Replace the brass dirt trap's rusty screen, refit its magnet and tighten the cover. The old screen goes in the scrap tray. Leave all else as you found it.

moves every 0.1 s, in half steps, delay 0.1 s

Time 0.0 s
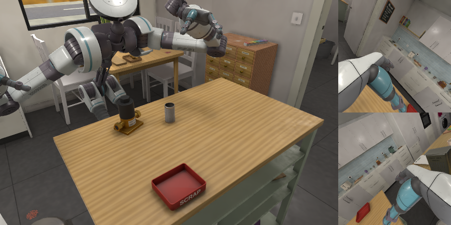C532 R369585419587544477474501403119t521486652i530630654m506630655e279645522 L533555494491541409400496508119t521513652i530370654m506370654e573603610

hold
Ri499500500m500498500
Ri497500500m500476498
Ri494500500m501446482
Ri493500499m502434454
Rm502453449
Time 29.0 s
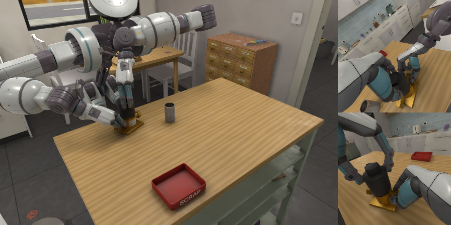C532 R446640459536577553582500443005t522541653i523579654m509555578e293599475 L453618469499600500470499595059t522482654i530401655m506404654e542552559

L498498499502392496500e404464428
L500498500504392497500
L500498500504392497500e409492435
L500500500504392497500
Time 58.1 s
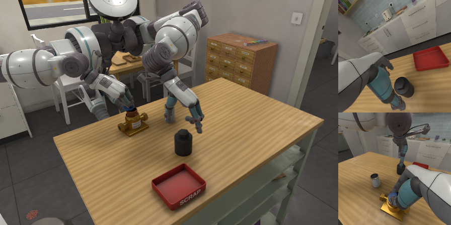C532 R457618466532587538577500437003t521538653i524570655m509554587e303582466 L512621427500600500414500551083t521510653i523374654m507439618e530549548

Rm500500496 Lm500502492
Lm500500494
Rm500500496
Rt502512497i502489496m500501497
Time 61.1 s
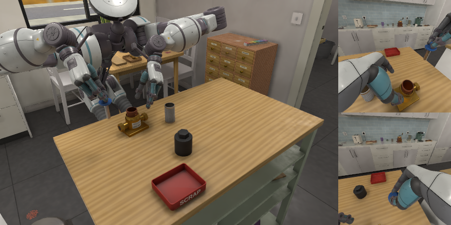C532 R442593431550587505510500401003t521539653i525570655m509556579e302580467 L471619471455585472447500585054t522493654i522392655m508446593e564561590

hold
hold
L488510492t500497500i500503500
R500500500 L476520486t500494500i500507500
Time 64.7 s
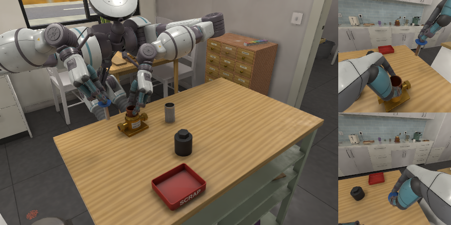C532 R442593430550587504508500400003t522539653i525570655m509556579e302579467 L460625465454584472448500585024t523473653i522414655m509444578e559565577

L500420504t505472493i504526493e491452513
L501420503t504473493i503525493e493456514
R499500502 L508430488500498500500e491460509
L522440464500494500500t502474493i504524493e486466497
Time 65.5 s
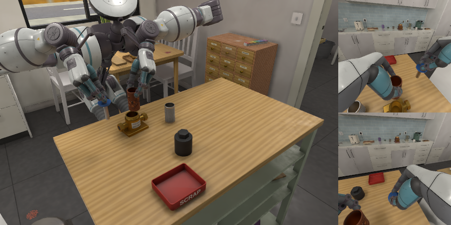C532 R442593431550587504508500400003t522539653i525570655m509556579e302579467 L467600453456584469443500582024t526473653i522414655m509444579e555551577

L552506407498486499500e476510455
L552504407497484501500e476514455
L553506406497484501500e473518451
L551508405498484499500e469518449
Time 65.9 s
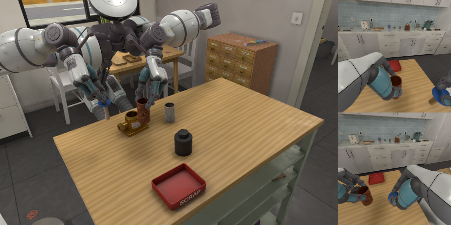C532 R442593431549587504508500400003t522539653i525570655m509556579e302579467 L479601433459584465435499576024t525473654i522414655m509444579e550553567

L553508406498484499500e463516444
L553506406498484499500e458512444
L553506406498484499500t500476494e455516442
L551506405499484497500e449522440
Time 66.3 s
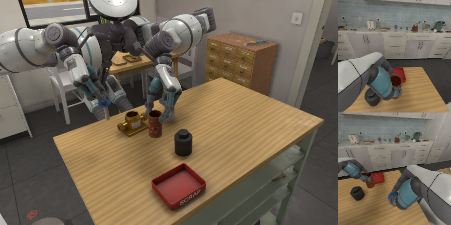C532 R442593431549587504508500400003t522539653i525570655m509556579e302579467 L490603412462584461427499568024t525473654i522414655m509444579e542557556

L551510405499484497500e445526440
Re500500500 L550514407496484498500e440528437
L546532416496486498500e447550440
L539556430496488498500e455570447
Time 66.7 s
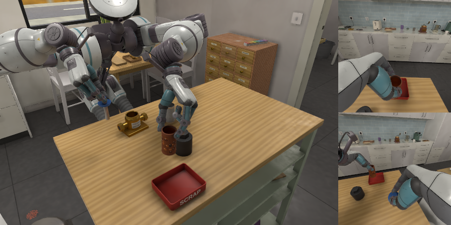C532 R442593431549587504508500400003t522539653i525570655m509556579e302579467 L502604391467584458420499560024t524474653i523414655m509444579e530562542

L528582451498490499500e470586461
L513592478e492582480
L504580495e504556493
L501560503e505534498
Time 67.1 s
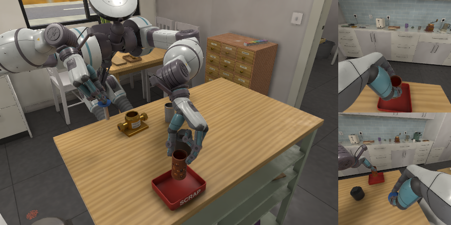C532 R442593430550587504508500400003t522539653i525570655m509556579e302579467 L508619380470584456417499555024t524474653i523414655m509444579e523578534

L499540502e503522499
L497530501e503520499
L500518500e501510498
L500510500t500476494e499502497
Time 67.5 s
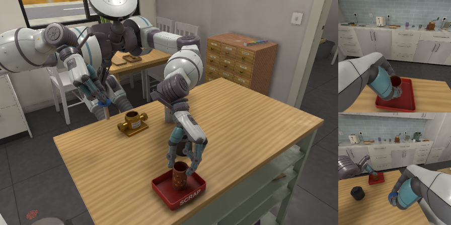C532 R442593431550587504508500400003t522539653i525570655m509556579e302579467 L508629380470584455417500555024t524474653i523414655m509444579e524584534

hold
hold
hold
L500496500
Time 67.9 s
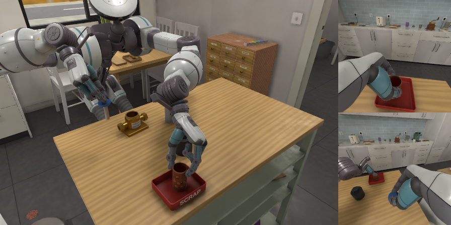C532 R442593431550587504508500400003t522539653i525570655m509556579e302579467 L508630380470584455416500555025t523474653i523414655m509444579e524584534

hold
hold
hold
L500502500500502500500t501478495i503521494
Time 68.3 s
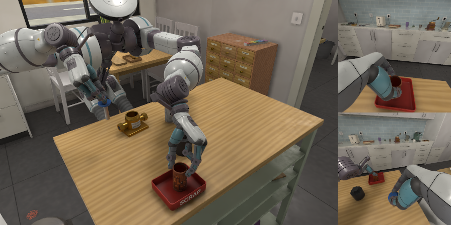C532 R442593431550587504508500400003t522539653i525570655m509556579e302579467 L508630380470584455416500555025t522474653i523414655m509444579e524584534

L501510498t500490498i501510498
L501508498500502500500t500501500i500500501
L500508500500504500500i500499500
Li500499500
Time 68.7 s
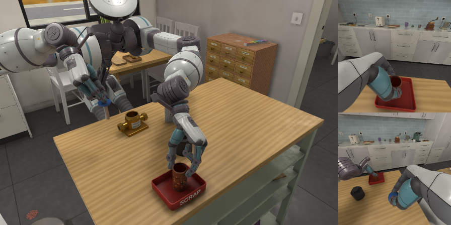C532 R442593431550587504508500400003t522539653i525570655m509556579e302579467 L508630380470584455417500556026t522476653i523414655m509444579e524585534

L501502498500502500500t500500499i500499499
L503482504500502500500t500501500i500498500
L505462512t500505500i499494500m500501502
L508440524t500507500i499491500m500501507e522464518
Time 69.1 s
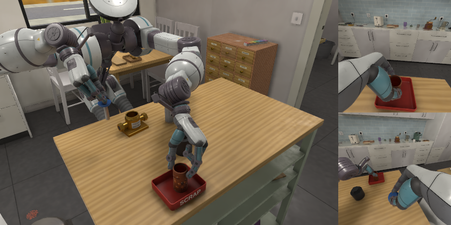C532 R442593431550587504508500400003t522539653i525570655m509556579e302579467 L508630380469584456418500558029t522477653i522411655m509444579e525585534

L508434538500502500500t499509500i499490500m500500507e534454530
L509450564t500509500i500490500m500500507e558462551
L503478589502504501500t500510500i500490500m500500507
L502494601502506501500t500507500i500492500m500501506
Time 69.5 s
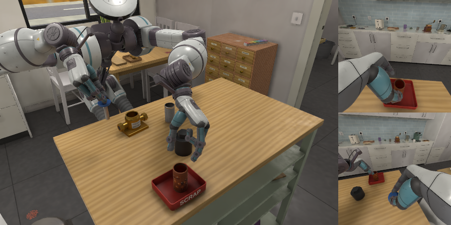C532 R442593431550587504508500400003t522539653i525570655m509556579e302579467 L510618389469584456419501558044t522486653i521400655m509445586e533577542

L501498603
L499498602502506501500m500500502e566488579
L499498602502506501500e561486581
L499498602502506501500e556494581
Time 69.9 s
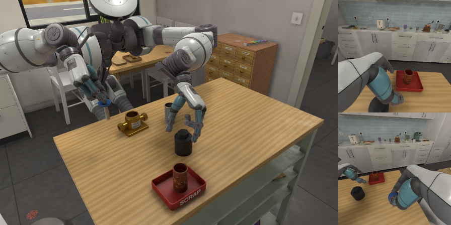C532 R442593431550587504508500400003t522539653i525570655m509556579e302579467 L510617411468584456420501561054t522493653i521392655m509446592e549575559

L499502602e549496577
L501502603504506502500e545494580
L499506602e543500581
L499508602502506501500e538502581
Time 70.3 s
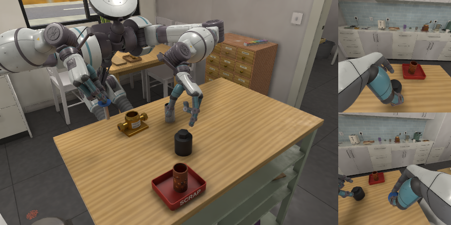C532 R442593431550587504508500400003t522539653i525570655m509556579e302579467 L510616433467584457422501563054t522493653i521392655m509445593e561573577

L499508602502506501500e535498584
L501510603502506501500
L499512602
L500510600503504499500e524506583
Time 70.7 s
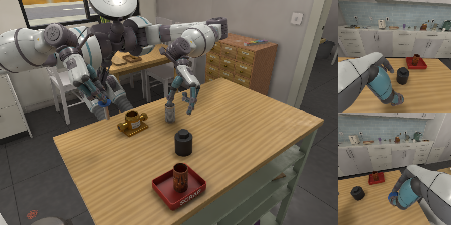C532 R442593431550587504508500400003t522539653i525570655m509556579e302579467 L509618456465584459424501566054t522493653i521392655m509445593e568574595

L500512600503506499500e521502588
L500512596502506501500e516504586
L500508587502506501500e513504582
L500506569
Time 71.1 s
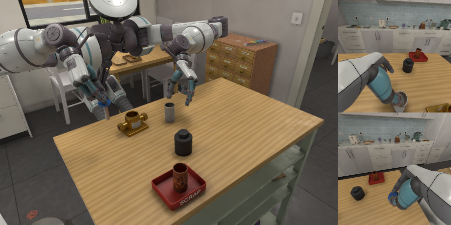C532 R442593431550587504508500400003t522539653i525570655m509556579e302579467 L509620477464584460426501568054t522493653i521392655m509445593e573576614

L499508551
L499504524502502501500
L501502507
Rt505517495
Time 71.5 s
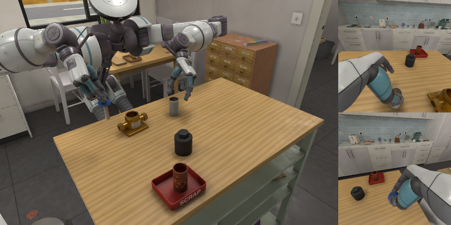C532 R442593431550587504508500400003t522539653i525570655m509556579e302579467 L509621489464584461428501569054t522493653i521392655m509445593e574577625

hold
L501498503
L505496516
L511494532
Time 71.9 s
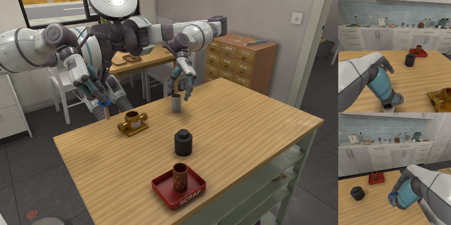C532 R442593431550587504508500400004t523539653i525570655m509556579e302579467 L509621489463584461428500569054t522493653i521392655m509445593e574577625

L518496549e501498561
L521498557
L519502552
L514506540
